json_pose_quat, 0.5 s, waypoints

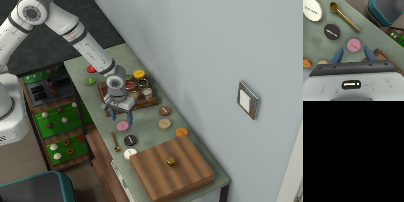R 530 -182 45, 1 -1 -100, -68 73 -1, 64. Base. Camera 319 -1281 1186, 22 70 -68, 94 -33 -4
{"arm": {"position": [0.530, -0.182, 0.045], "rotation": [0.001, -0.367, 0.930, -0.005], "gripper": 0.064}, "base": [0.000, 0.000, 0.000]}

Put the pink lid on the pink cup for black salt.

{"arm": {"position": [0.530, -0.181, 0.016]}}
